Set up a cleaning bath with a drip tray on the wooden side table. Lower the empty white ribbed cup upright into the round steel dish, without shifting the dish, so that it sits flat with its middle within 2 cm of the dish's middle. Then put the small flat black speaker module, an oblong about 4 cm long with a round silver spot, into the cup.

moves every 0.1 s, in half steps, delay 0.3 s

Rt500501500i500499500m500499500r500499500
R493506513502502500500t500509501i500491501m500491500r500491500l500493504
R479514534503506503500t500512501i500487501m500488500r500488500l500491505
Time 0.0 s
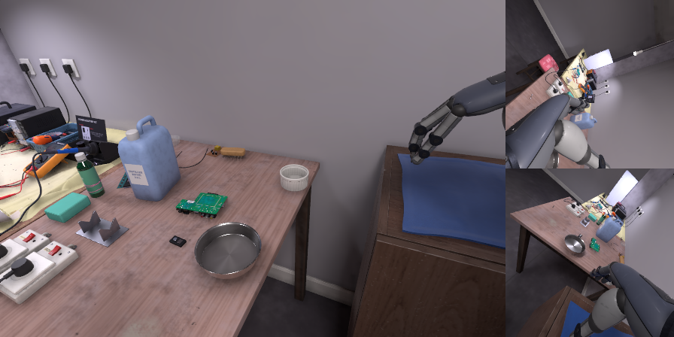C531 R573551334500600500410500543096t515488623i521606624m504606625r487607622l472604602e664519288 L457509269513483598593469482096t515512623i521394624m504394625r487393622l472396602e523547166

R468522556505510505500t500515501i500487501m500488500r500488500l501491504
R458528570507512506500t500513500i500488500m500488500r500488500l501490504
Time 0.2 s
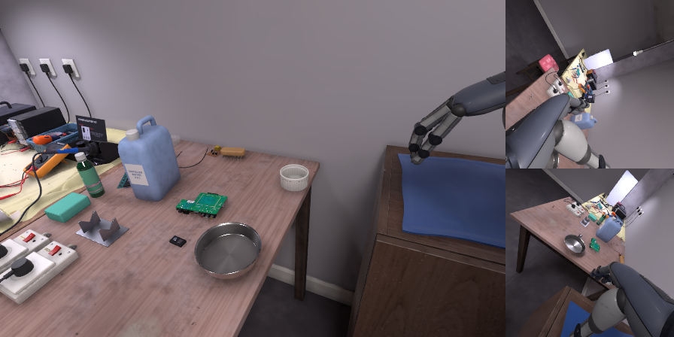C531 R573551334500600500410500543096t515489623i521604625m504605625r487606622l472604602e664519288 L457509269513483598593469482096t515512623i521394624m504394625r487393622l472396602e523547166

R454530579508516508500t500512500i500489500m500488500r500488500l500492502
R453532583510518509500t500513500i500490500m500488500r500488500l500486501
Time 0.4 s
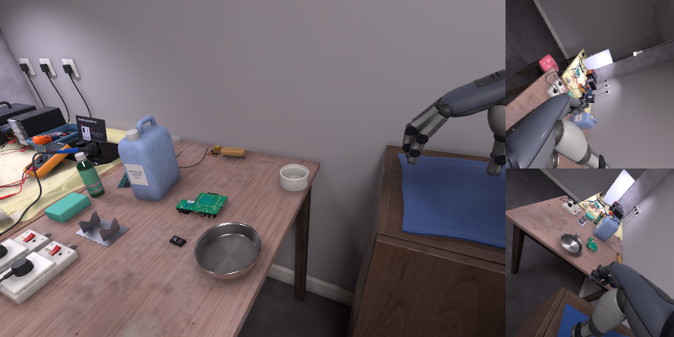C531 R570553339498600502411498546082t515498624i521594625m504596625r488596622l472597606e662521291 L457509268513483598593469482096t515512623i521394624m504394625r487393622l472396602e523547166

R451532583512518509500t500512500i500489500m500488500r500488500l500488500
R452532581512518509500t500510500i500488500m500488500r500488500l500489500
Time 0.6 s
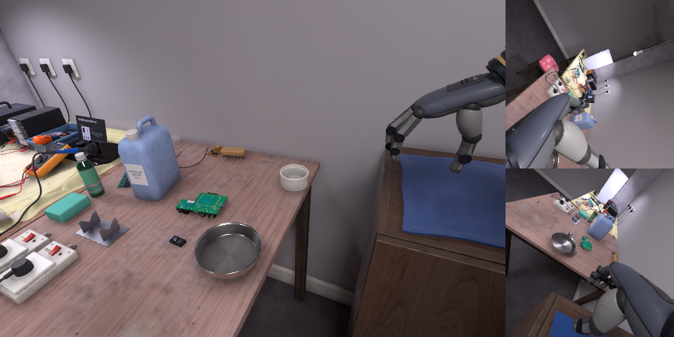C531 R565556347496600504414495550065t515507624i521586626m504589625r488589622l473591609e657525295 L457509269513483598593469482096t515512623i521394624m504394625r487393622l472396602e523547166

R452532581512518511500t500509500i500494500m500490500r500493500l500495500
R452534581512520511500t500502500i500494500m500495500r500495500l500495500
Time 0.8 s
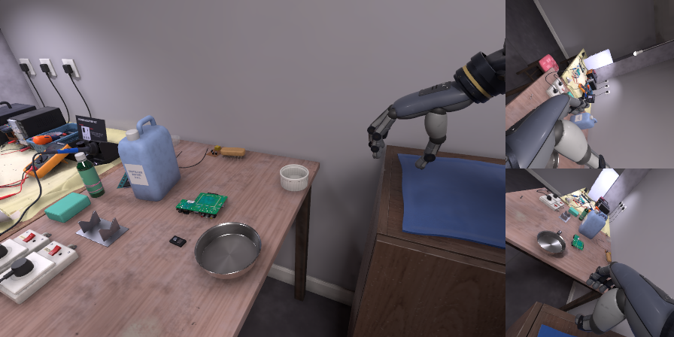C531 R560560357494599508418490556051t515515625i521580626m504581625r488581622l473581609e651529299 L457509269513483598593469482096t515512623i521394624m504394625r487393622l472396602e523547166

R451534583512520509500t500503500i500497500m500497500r500497500l500496500
R451534583512520509500t500503499i500496499
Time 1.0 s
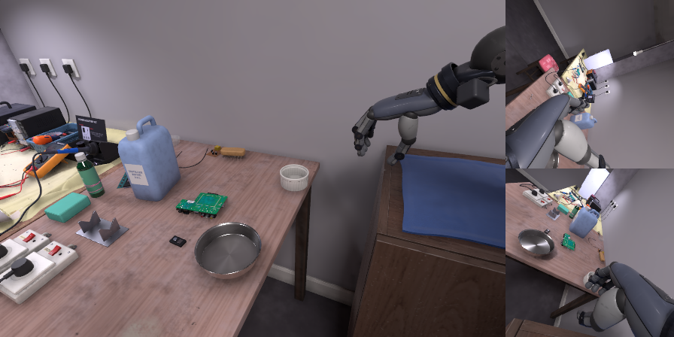C531 R554563366491599513422485561037t515521624i521572626m504573625r488573622l472575609e645533302 L457509269513483598593469482096t515512623i521394624m504394625r487393622l472396602e523547166

R454534581512520511500t501509498i500494499m500497499
R452536579512520511500t500501500i500501500m500499500
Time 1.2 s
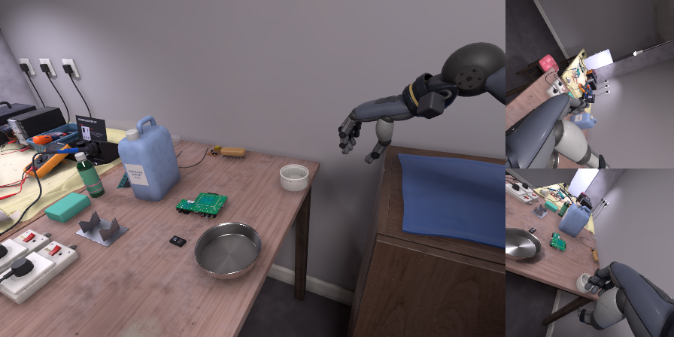C531 R549567375488598517427480566032t515523625i521570626m504570625r488571622l472573609e637537304 L457509269513483598593469482096t515512623i521394624m504394625r487393622l472396602e523547166

R454540579512520509500i500502500
R454546577512520509500m500501500
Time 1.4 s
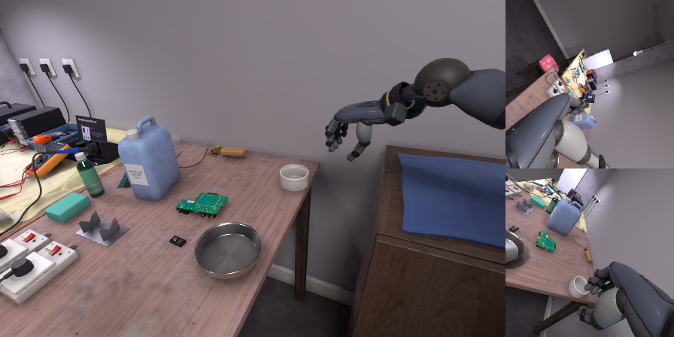C531 R544570385487597522433475570027t515526624i521567625m504569625r488569622l472571609e629540306 L457509269513483598593469482096t515512623i521394624m504394625r487393622l472396602e523547166

R458554572512518509500
R464564565512518509500t500499500
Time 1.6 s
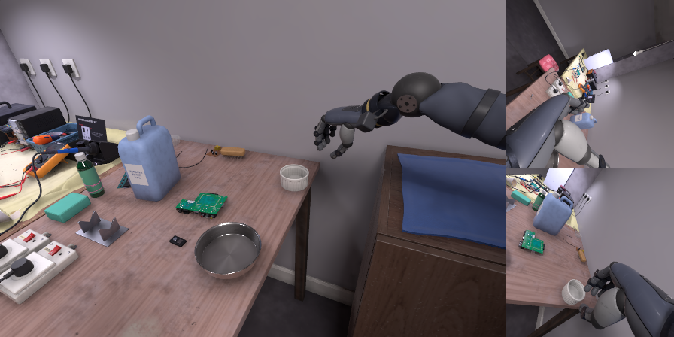C531 R538574394485595527439469573024t515528624i521567625m504568625r488569622l472571609e620543307 L457509269513483598593469482096t515512623i521394624m504394625r487393622l472396602e523547166

R473568551510516509500
R482568533509512506500
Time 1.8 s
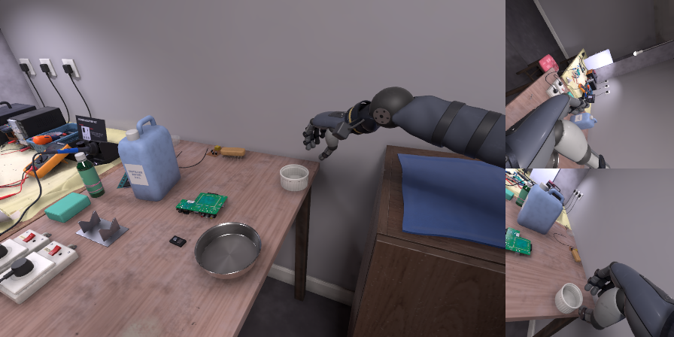C531 R534580403484593532446465576027t515526624i521568625m504568625r488569622l472571609e610544309 L457509269513483598593469482096t515512623i521394624m504394625r487393622l472396602e523547166

R487558520505510503500
R493544511503506503500
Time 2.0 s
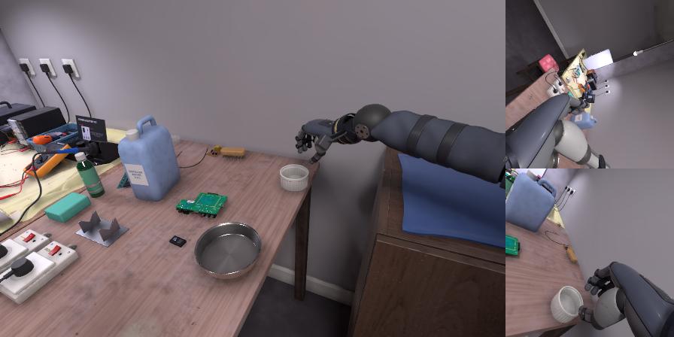C531 R530587410483592537452460578028t515526624i521568625m504568625r488569622l472571609e600545310 L457509269513483598593469482096t515512623i521394624m504394625r487393622l472396602e523547166

R497528503503504503500
hold
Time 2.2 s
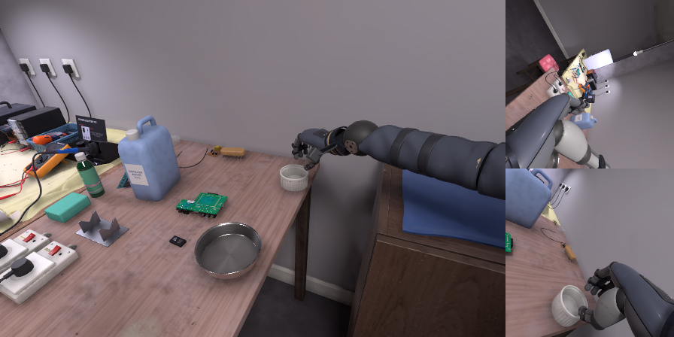C531 R528594413483590540456457579028t515525624i521568625m504568625r488569622l472571609e593544310 L457509269513483598593469482096t515512623i521394624m504394625r487393622l472396602e523547166

R500502500
hold
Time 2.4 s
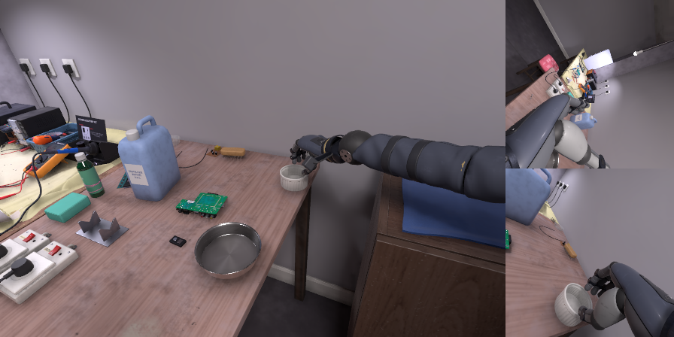C531 R527598414483590541458456579028t515525624i521568625m504568625r488569622l472571609e588543311 L457509269513483598593469482096t515512623i521394624m504394625r487393622l472396602e523547166

hold
R501514502
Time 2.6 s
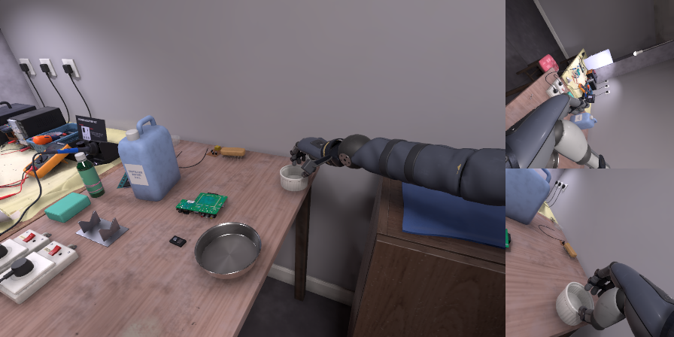C531 R527599414482589541458455579028t515525624i521568625m504568625r488569622l472571609e586543310 L457509269513483598593469482096t515512623i521394624m504394625r487393622l472396602e523547166

R501534504
R501544502
R501544502
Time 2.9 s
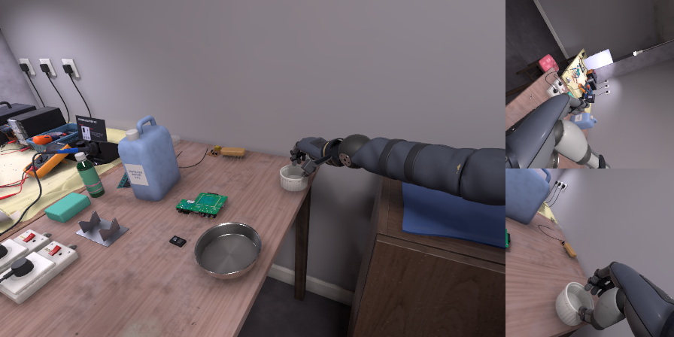C531 R527599414483589541458455579028t515525624i521568625m504568625r488569622l472571609e586543310 L457509269513483598593469482096t515512623i521394624m504394625r487393622l472396602e523547166

R502538500
R500528500
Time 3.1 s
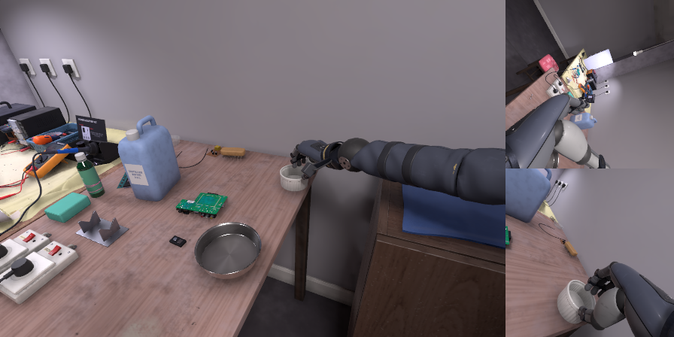C531 R528602415483589541458455579028t515525624i521568625m504568625r488569622l472571609e584542312 L457509269513483598593469482096t515512623i521394624m504394625r487393622l472396602e523547166

R500516500
R500506500
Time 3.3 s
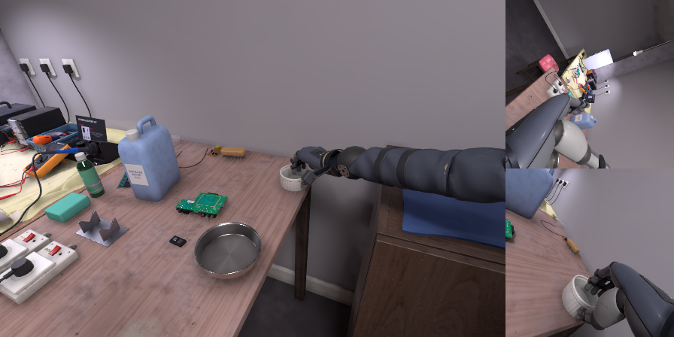C531 R528607415483589541458455579028t515525624i521568625m504568625r488569622l472571609e582541314 L457509269513483598593469482096t515512623i521394624m504394625r487393622l472396602e523547166

hold
hold
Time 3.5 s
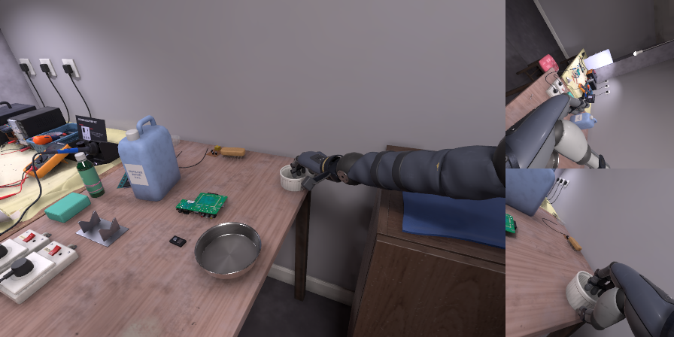C531 R528611415482589541458455579028t515525624i521568625m504568625r488569622l472571609e580539315 L457509269513483598593469482096t515512623i521394624m504394625r487393622l472396602e523547166

Rt500505500i500496500m500496500r500495500l500495500
hold
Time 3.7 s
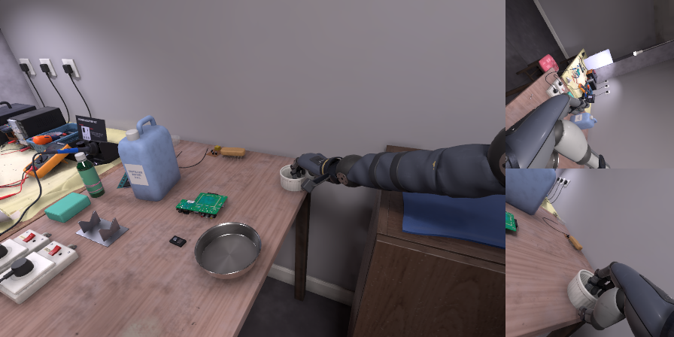C531 R528611415483589541458455579028t515525624i521568625m504568625r488569622l472571609e579539316 L457509269513483598593469482096t515512623i521394624m504394625r487393622l472396602e523547166

Ri500496500m500496500r500495500l500495500
Rt500504500i500496500m500496500r500495500l500495500
Ri500496500m500496500r500495500l500495500
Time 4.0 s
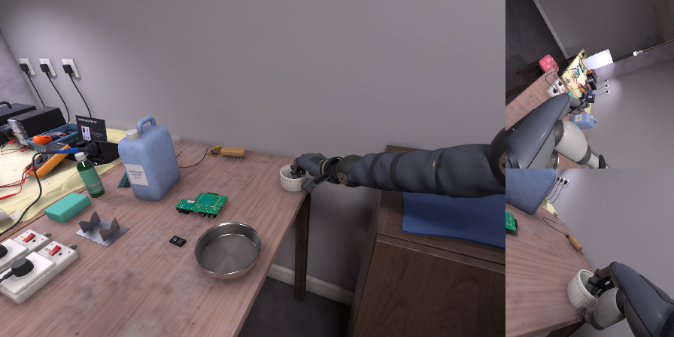C531 R528611415483589541458455579026t515526624i521567625m504567625r488568622l472570609e579539316 L457509269513483598593469482096t515512623i521394624m504394625r487393622l472396602e523547166

Rt500504500i500496500m500496500r500499500l500495500
Rt500504500i500496500m500495500l500495500
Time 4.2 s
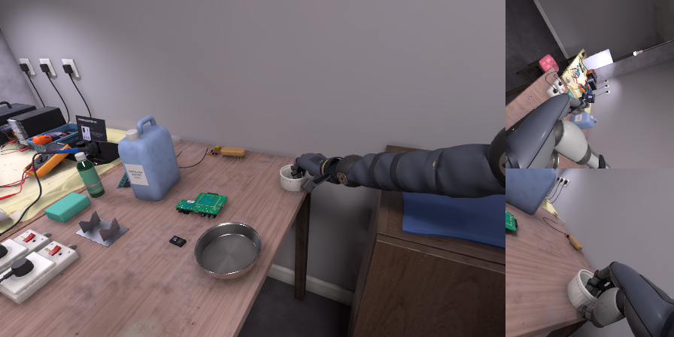C531 R528611415483589541458455579020t515530624i521564625m504564625r488564622l472566609e579539316 L457509269513483598593469482096t515512623i521394624m504394625r487393622l472396602e523547166

Rt500504500i500496500m500495500l500495500
Rt500504500i500499500m500495500l500494500
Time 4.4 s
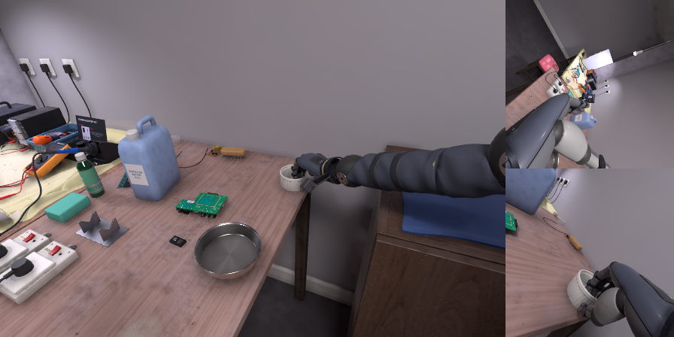C531 R528611415483589541458455579015t515532624i521562625m504562625r487562622l472562609e579539316 L457509269513483598593469482096t515512623i521394624m504394625r487393622l472396602e523547166

Rt500504500i500501500m500495500
Rt500502500m500495500
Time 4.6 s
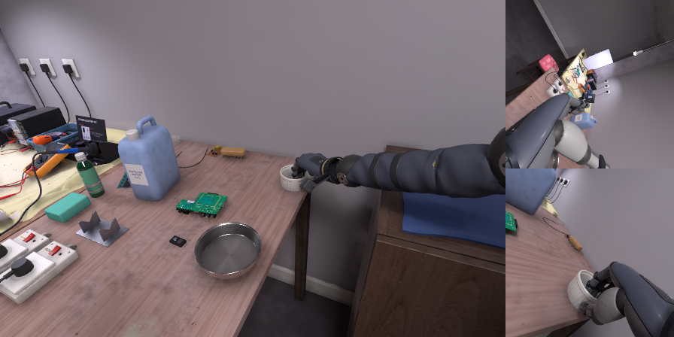C531 R528611415483589541458455579010t515534624i521560625m504559625r487562622l472559609e579539316 L457509269513483598593469482096t515512623i521394624m504394625r487393622l472396602e523547166

Rt500503498i500497499m500499499r500498499
Rt501511496i500493498m500498498
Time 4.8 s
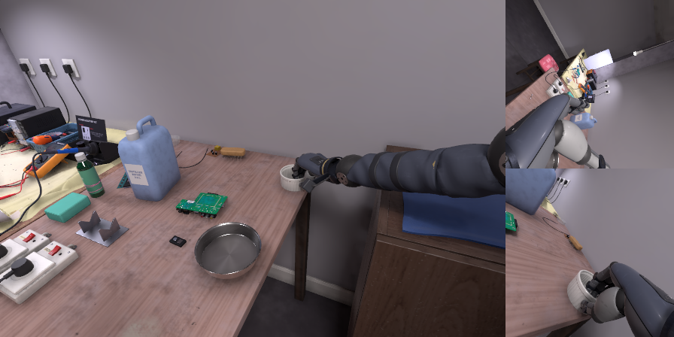C531 R528611415483589541458455579006t515536624i521559626m504556625r487562622l472556609e579539316 L457509269513483598593469482096t515512623i521394624m504394625r487393622l472396602e523547166

Rt502518493i499490497m500496497r500497499
Rt502519493i499490497m500495497
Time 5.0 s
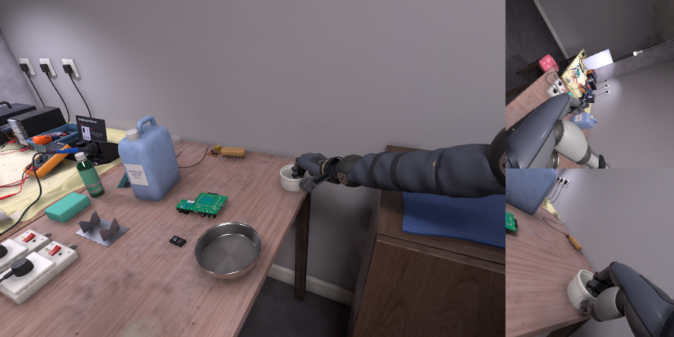C531 R528611415483589541458455579005t515537625i521560625m504554626r487562622l472554609e579539316 L457509269513483598593469482096t515512623i521394624m504394625r487393622l472396602e523547166

hold
R500492500t501517493i500490496m501494497
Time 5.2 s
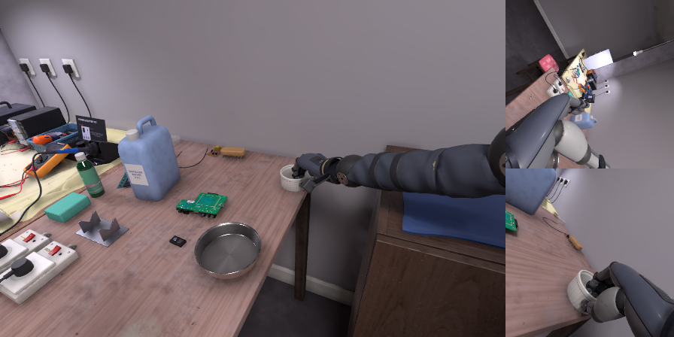C531 R528611415483589541458455579003t515538624i521558625m504555625r487562621l472553609e579539316 L457509269513483598593469482096t515512623i521394624m504394625r487393622l472396602e523547166

R500468502
R499440498500498500500
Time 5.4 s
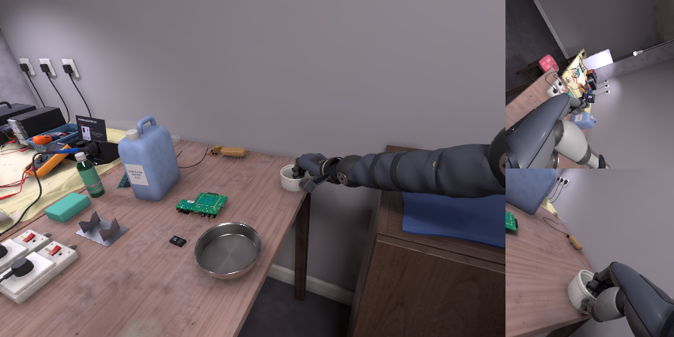C531 R528611415483589541458455579002t516540624i521558625m504554625r487561621l472553609e579539316 L457509269513483598593469482096t515512623i521394624m504394625r487393622l472396602e523547166

R488418481502486500500
R476418455502474500500
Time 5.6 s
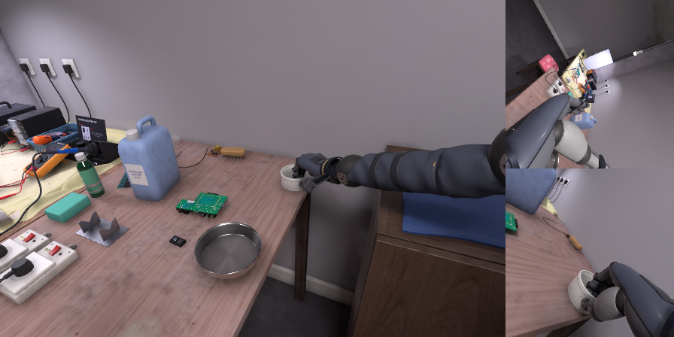C531 R528611415483589541458455579001t516540624i521558625m504554625r487561621l472553609e579539316 L457509269513483598593469482096t515512623i521394624m504394625r487393622l472396602e523547166

R458446428500466500500
R447478413500462502500
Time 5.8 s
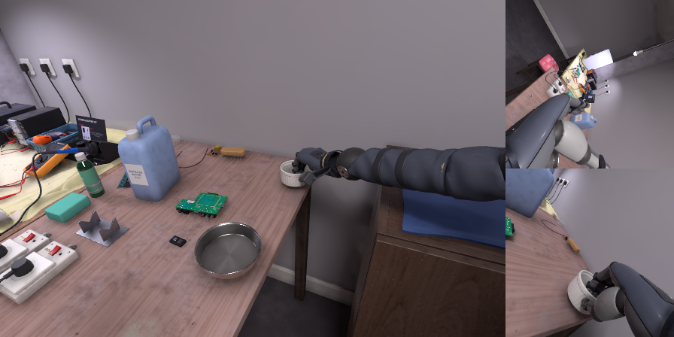C531 R528605415483590541458456579001t516540623i521558625m504554625r487561621l472553609e584542313 L457509269513483598593469482096t515512623i521394624m504394625r487393622l472396602e523547166

R444496408500460502500
R445498411500460500500
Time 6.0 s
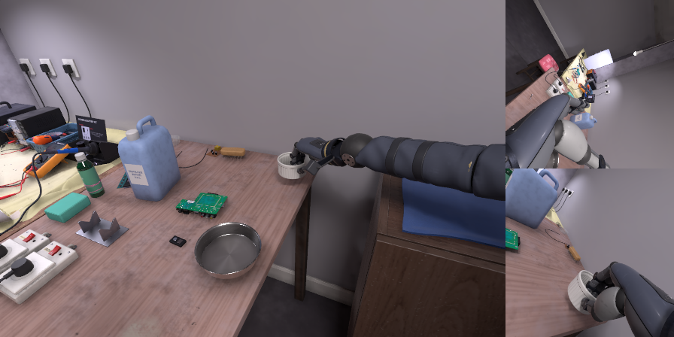C531 R525596411479589540451455575001t516540623i521558625m504554625r487561621l472553609e594543312 L457509269513483598593469482096t515512623i521394624m504394625r487393622l472396602e523546166

R447498413500460500500
R448498415500462502500
